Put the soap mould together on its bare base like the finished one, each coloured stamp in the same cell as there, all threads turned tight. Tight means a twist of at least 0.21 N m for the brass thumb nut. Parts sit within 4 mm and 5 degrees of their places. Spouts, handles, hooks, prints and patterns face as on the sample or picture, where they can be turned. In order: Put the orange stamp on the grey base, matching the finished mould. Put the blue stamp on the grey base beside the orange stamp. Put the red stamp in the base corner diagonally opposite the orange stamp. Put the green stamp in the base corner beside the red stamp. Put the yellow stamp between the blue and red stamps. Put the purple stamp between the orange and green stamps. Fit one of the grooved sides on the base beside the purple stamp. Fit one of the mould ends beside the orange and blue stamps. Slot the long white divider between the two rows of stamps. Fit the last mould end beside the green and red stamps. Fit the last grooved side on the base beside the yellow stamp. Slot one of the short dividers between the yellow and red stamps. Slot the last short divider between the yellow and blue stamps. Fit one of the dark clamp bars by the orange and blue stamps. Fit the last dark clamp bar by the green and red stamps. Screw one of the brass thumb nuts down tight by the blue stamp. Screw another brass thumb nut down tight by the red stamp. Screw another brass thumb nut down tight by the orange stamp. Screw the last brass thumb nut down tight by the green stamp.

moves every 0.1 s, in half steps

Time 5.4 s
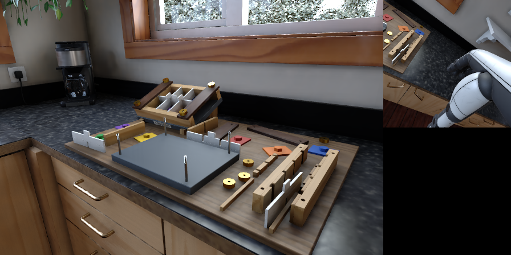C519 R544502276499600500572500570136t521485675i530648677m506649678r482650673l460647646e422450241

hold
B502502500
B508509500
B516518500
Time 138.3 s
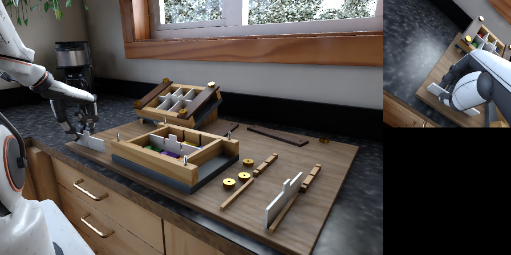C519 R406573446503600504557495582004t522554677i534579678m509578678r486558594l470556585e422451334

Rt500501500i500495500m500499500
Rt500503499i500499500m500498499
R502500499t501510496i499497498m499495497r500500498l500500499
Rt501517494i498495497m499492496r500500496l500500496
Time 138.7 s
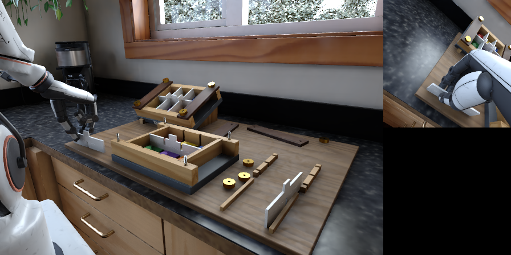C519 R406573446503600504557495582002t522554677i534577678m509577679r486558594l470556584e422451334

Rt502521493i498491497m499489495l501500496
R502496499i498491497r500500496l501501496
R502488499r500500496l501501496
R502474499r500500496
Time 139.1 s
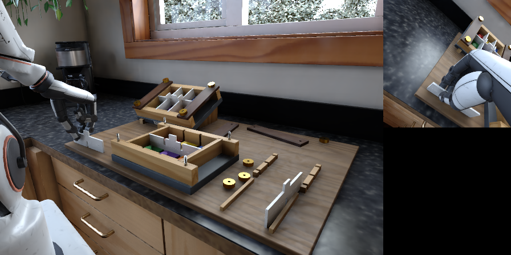C519 R406572446503600504556495582000t522556677i533577678m509576678r486557588l470557579e423451334

R501452497r499501496l500501497
R503434498500502500500r499501496l500501497
R510426496500506500500
R520430495500512500500r500501496l500501497
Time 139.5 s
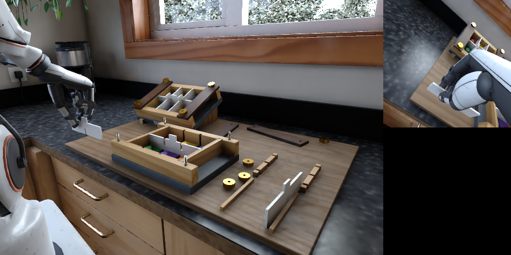C519 R407560446503600504558495581000t522556677i533577678m509576678r486558584l470558575e425450328

R539436490500522500500
R559448485499534498500
R574466480499544498500t501519493r500502498l500501498
R585484478500550500500
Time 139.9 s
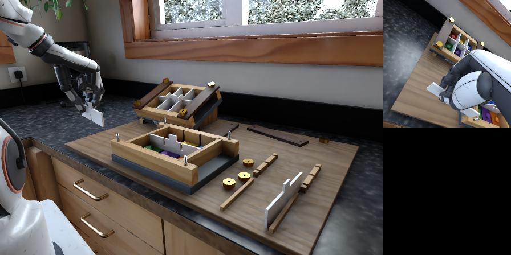C519 R418549443504600504575495566000t522556677i533577678m509576678r486559581l469559573e427449323

R590494477500554500500
R590500477499554498500
R590502477498554497500
R592502478498554497500
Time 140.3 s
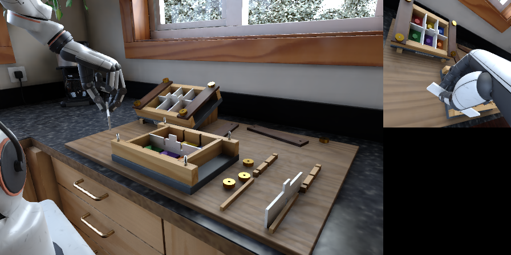C519 R437548438504600502595495532000t521556677i533577678m509576678r486560580l469560572e427450326

R592500478498554497500
R590500477499552498500
R591502476499554498500
R590502477498552497500
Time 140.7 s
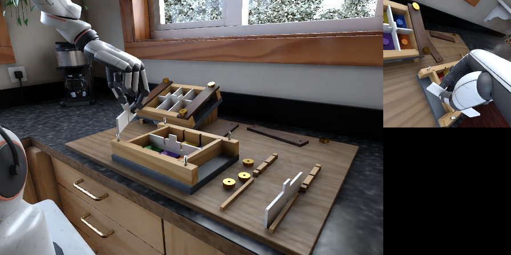C519 R456548433504600500600496492000t521556677i533577678m509576678r486560580l469560572e428450333

R590500477498552497500
R591500476499552498500
R588502476499552498500
R584506476498550497500
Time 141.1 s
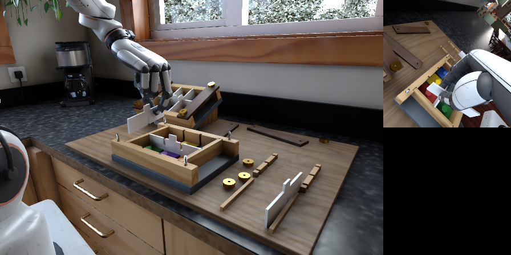C519 R474548428504600498590496456000t521556677i533577678m509576678r486560580l469560572e431452341

R568520481498540497500
R548534487499528498500
R525536491
R510526496499504498500
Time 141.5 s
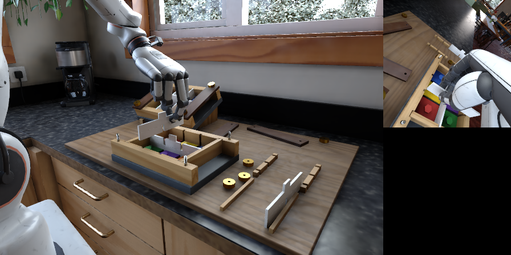C519 R485554425503600496578495437000t521556677i533577678m509576678r486560580l469560572e435455349

R502514496
hold
hold
hold
R501502497499498498500
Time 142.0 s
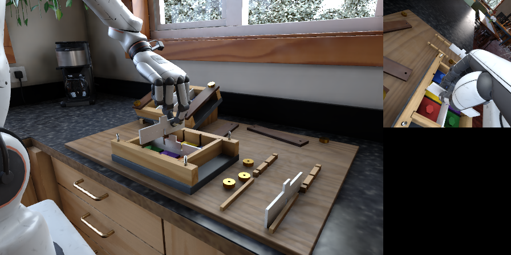C519 R485556425504600496578494437000t521556677i533577678m509576678r486560580l469560572e435455350

R501508497498494497500
R501512497
R501514497
R501516497
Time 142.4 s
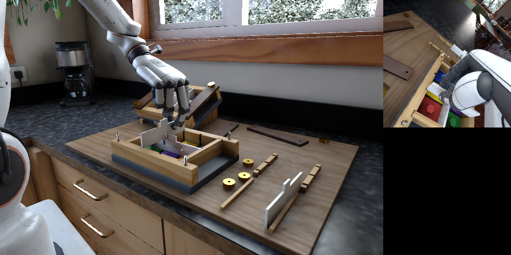C519 R485559425506600495579492439000t521556677i533577678m509576678r486560580l469560572e435455351

R501518497
R501516497
R501516497
R501514497
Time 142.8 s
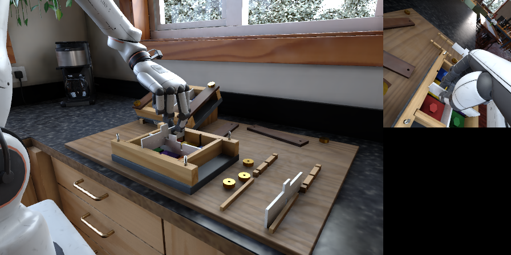C519 R485563425506600495579492439000t521556677i533577678m509576678r486560580l469560572e435456353

R501510497
R501504497
hold
hold
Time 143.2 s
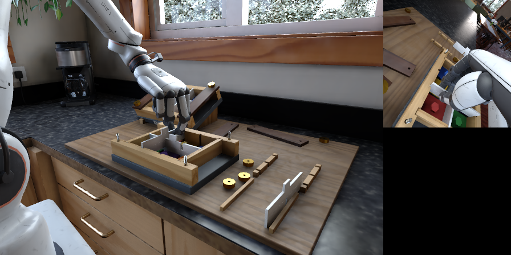C519 R485564425506600495579492439000t521556677i533577678m509576678r486560580l469560572e435456353

hold
R501502497
R501508497
R501512497
R501512497
